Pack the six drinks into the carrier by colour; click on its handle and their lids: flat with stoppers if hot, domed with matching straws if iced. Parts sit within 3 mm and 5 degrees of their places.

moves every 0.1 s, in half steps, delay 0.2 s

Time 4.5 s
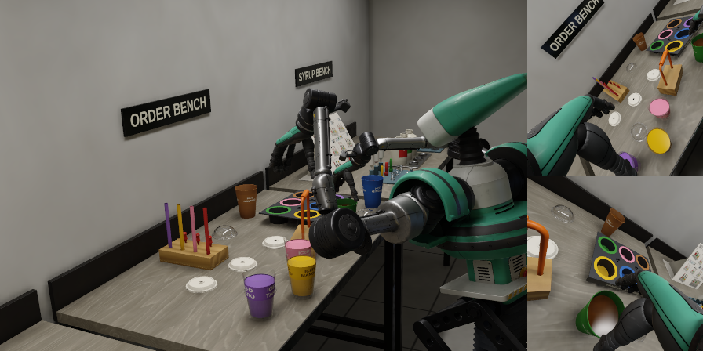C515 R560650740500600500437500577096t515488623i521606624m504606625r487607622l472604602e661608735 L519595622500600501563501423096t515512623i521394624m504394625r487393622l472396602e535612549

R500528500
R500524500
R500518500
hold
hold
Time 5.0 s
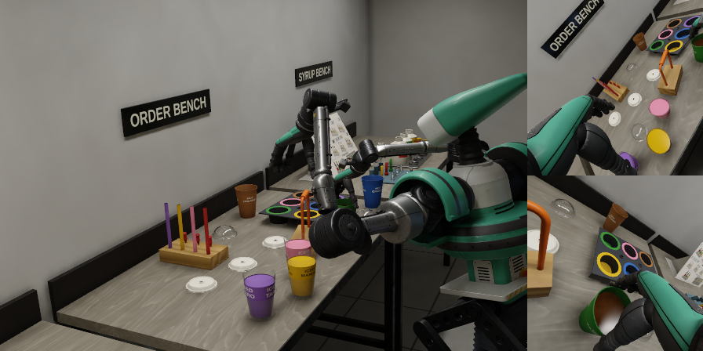C515 R560656740500600500437500578096t515488623i521606624m504606625r487607622l472604602e661611735 L519595622500600501563501423096t515512623i521394624m504394625r487393622l472396602e535612549

hold
Rt500502501i500498501m500497500r500497500l500498501
Rt500505501i500495501m500495500r500495500l500497502
Rt500504501m500495500r500495500
Rt500506501i500494501m500495500r500495500
Rt500506500i500495500m500495500r500495500l500497502
Ri500495500m500495500r500495500l500497502
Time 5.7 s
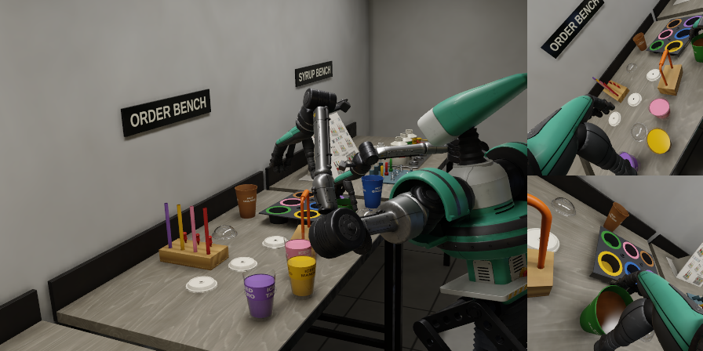C515 R560657740500600500437500578094t515492624i521601625m504602625r488602622l472602604e661611735 L519595622500600501563501423096t515512623i521394624m504394625r487393622l472396602e535612549

Rt500504500i500501500m500495500r500495500l500497502
Rt500505500m500495500r500495500l501497502
Rt500506500m500499500r500495500l501496502
Ri500497500m500499500r500497500l500496502
Rt500515501i500491501m500495500
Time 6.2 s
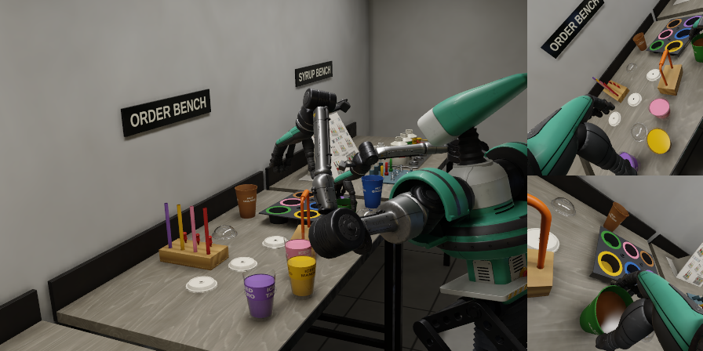C515 R560657740500600500437500578084t515499624i521599626m504596625r488595622l472598606e661611736 L519595622500600501563501423096t515512623i521394624m504394625r487393622l472396602e535612549

Rt500526500i499486502m500491500r500496500
Rt500530499i499486502m500490500r500495500
Rt500530498i499485501m500488500
Ri499484501r501495500l501498501
Rr501494500
hold
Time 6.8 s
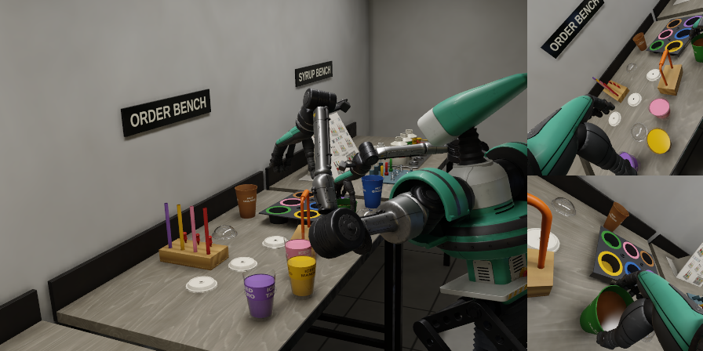C515 R560657740500600500437500578078t516503625i521595626m503596625r487593621l473592608e661611736 L519595622500600501563501423096t515512623i521394624m504394625r487393622l472396602e535612549

hold
R503478501
R508456504
R521436514500502500500
R541432523500506500500t498530498
R564438537500508500500
R579450545500508500500
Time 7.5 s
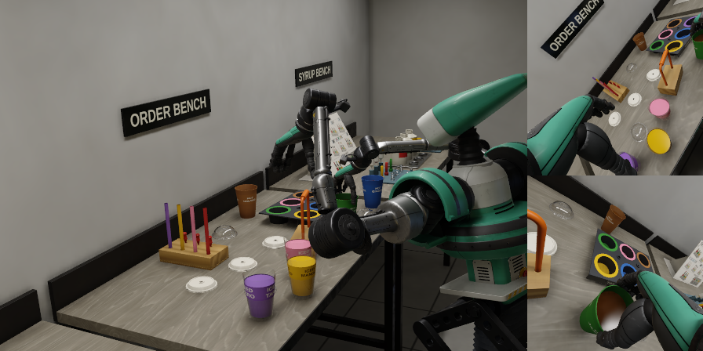C515 R562651741500600500438500578078t516503625i521595626m503596625r487593621l473592608e663608736 L519595622500600500563500423096t515512623i521394624m504394625r487393622l472396602e535612549

R590464554499508498500
R594472555499508498500
R597480556500508500500
R597482556500508500500
R597486558499508498500
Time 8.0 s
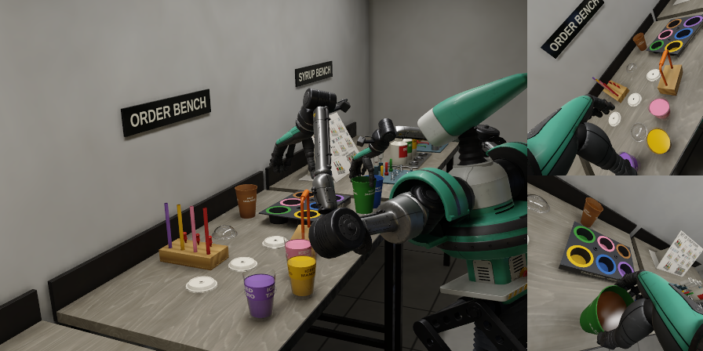C515 R583639754500600500444500583078t515503625i521595626m503596625r487593621l473592608e685606737 L519595622500600501563500423096t515512623i521394624m504394625r487393622l472396602e535612549

R595488556499508498500
R590492554500506500500
R584496547500506500500
R571496541500506500500e553504482
R556496533499506498500e539500484 Le500500500
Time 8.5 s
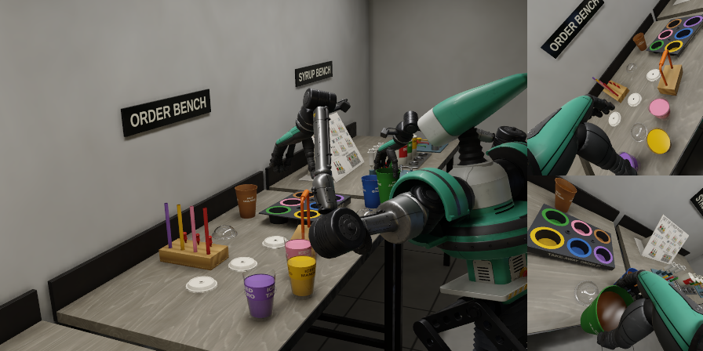C515 R607637768500600500449500586078t515503625i521595626m503596625r487593621l473592608e704609733 L519595622500600501563501423096t515512623i521394624m504394625r487393622l472396602e535612549

R533496519e520502492
Re509496495
hold
hold
hold
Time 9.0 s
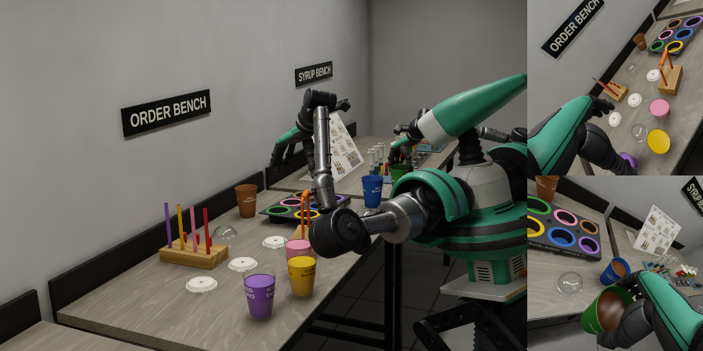C515 R617637774500600499452501588078t515503625i521595626m503596625r487593621l473592608e709609731 L519595622500600500563501423096t515512623i521394624m504394625r487393622l472396602e535612549

hold
hold
B502498506
B506495516
Rt499529498i499486501m501488500r502494501 B511492529
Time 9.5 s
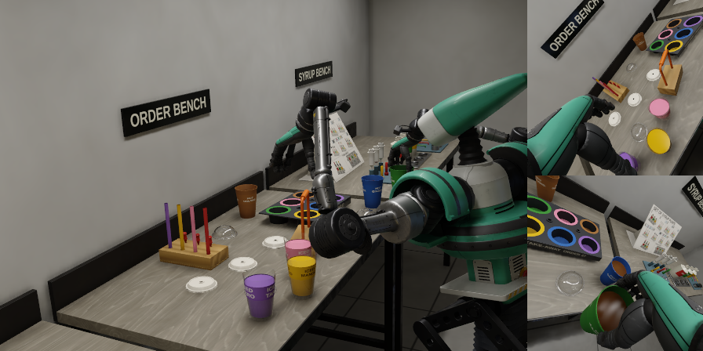C515 R617637774500600499452501588078t515503625i521595626m503596625r487593621l473592608e709609731 L519595622500600500563500423096t515512623i521394624m504394625r487393622l472396602e536612549

B515489541
B519486552
Rm501488499r502495500 B523483562
B526481569
B529479576
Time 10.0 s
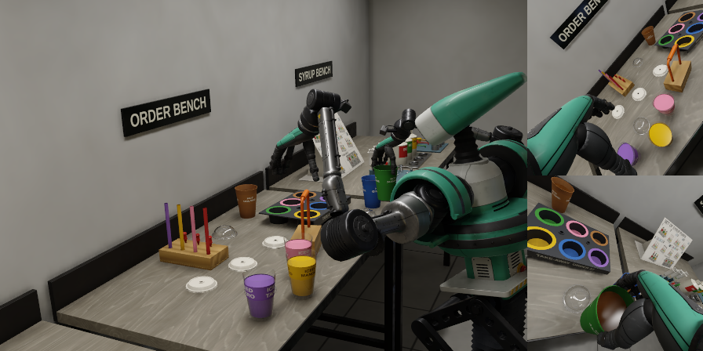C515 R599637777500600499443501582078t515503625i521595626m504596625r487593622l473592608e696609744 L519595615500600500571501430096t515512623i521394624m504394625r487393622l472396602e543612544

B530478581
B532478584
B532478584
B532478583
B530479581
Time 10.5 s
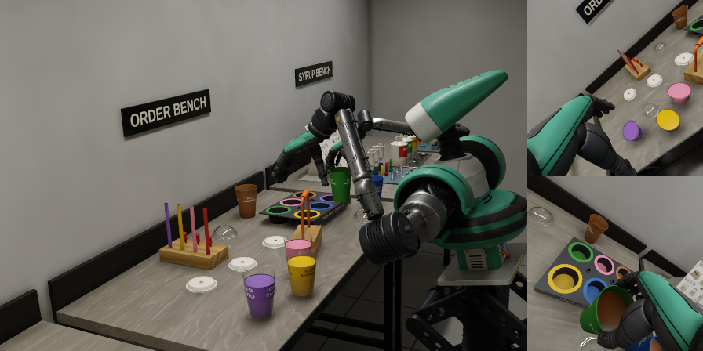C515 R557637776501600499423501564078t515503625i521595626m504596625r488593622l473592608e658609770 L521595600500600500587501451096t515512623i521394624m504394625r487393622l472396602e563612537

B528480576
B525481569
R501496497501500502500 B522483560
B519486551
B515489540
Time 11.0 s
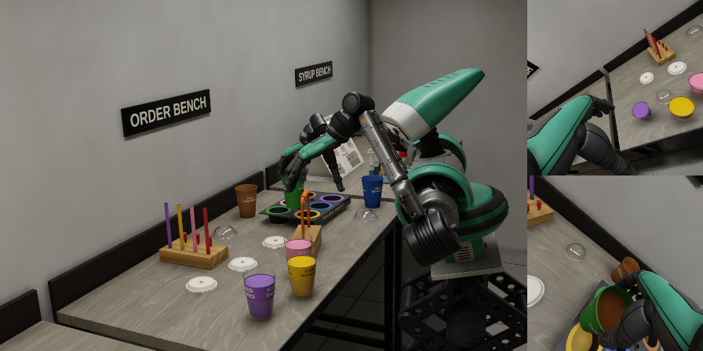C515 R514637764501600500409501541078t515503625i521595626m504596625r488593622l473592608e614609785 L528595584500600500597501477096t515512623i521394624m504394625r487393622l472396602e585612535

Rt501529498r501495500 B510492528
B505496515
hold
hold
hold
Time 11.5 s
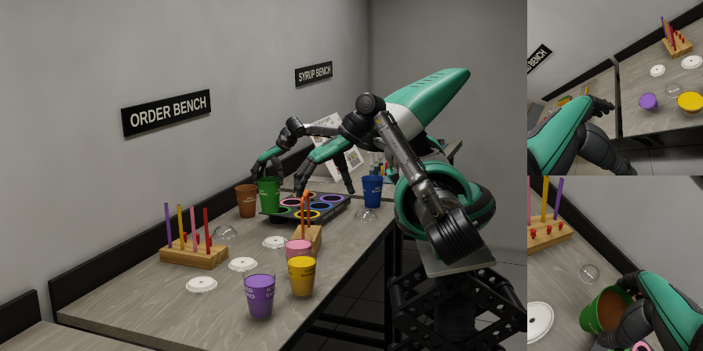C515 R495638754500600500404500529078t515503625i521595626m504596625r488593622l473592608e592609788 L532595577500600500599500490096t515512623i521394624m504394625r487393622l472396602e596612537

R500496500
hold
hold
hold
hold
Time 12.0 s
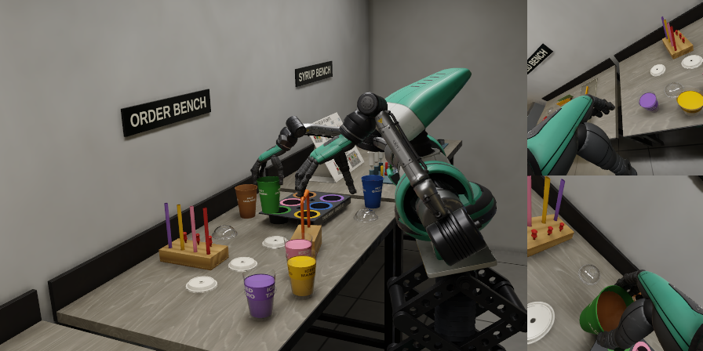C515 R496637754500600500404500529078t515503625i521595626m504596625r488593622l473592608e592609788 L532595577500600500599501489096t515512623i521394624m504394625r487393622l472396602e596612537

R503482501
R503466510500502500500
R508456525500504500500
R516458543500504500500
R523474566500506500500
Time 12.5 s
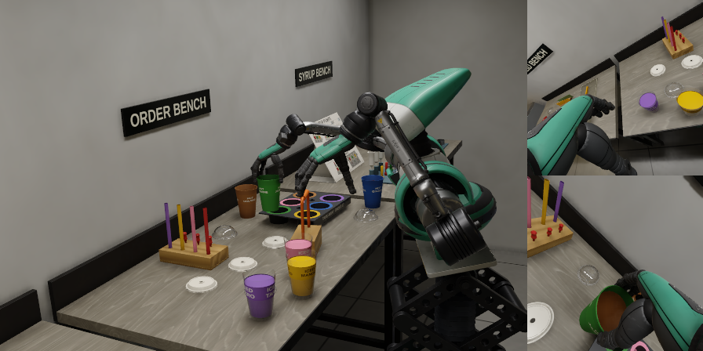C515 R496634754500600500404500529078t515503625i521595626m504596625r488593622l473592608e592608788 L532595577500600500599501489096t515512623i521394624m504394625r487393622l472396602e596612537

R526492584500508500500
R528514590502508499500
R526528584502506499500
R520542565502506499500
R514550544501506502500
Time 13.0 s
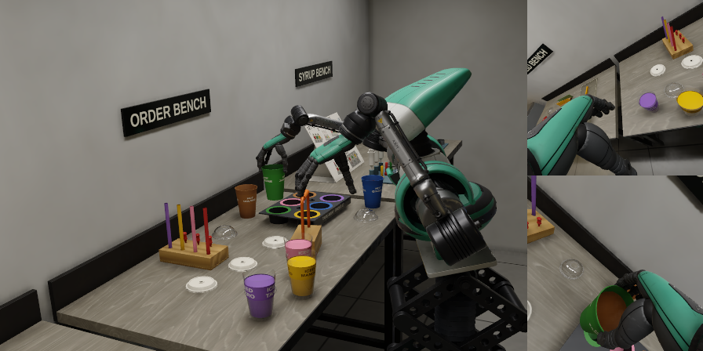C515 R501630771500600500406500534078t515503625i521595626m504596625r488593622l473592608e600609790 L533595577499600500599501489096t515512623i521394624m504394625r487393622l472396602e596612537

R508548520
R504540507
R502522499
hold
hold
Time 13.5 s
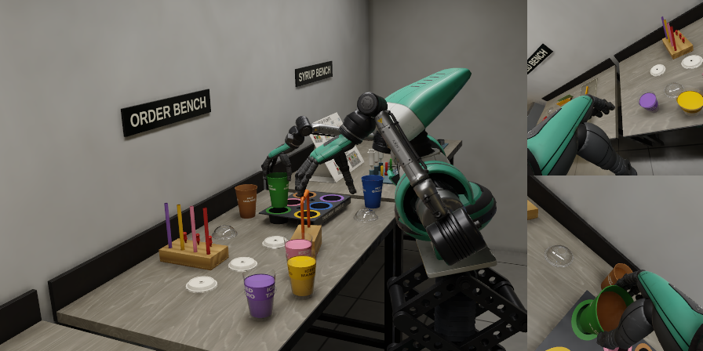C515 R504642781499600500407499538078t515503625i521595626m504596625r488593622l473592608e608613792 L533595577499600500599501489096t515512623i521394624m504394625r487393622l472396602e596612537

hold
hold
R495504504
R492514507
R494526506
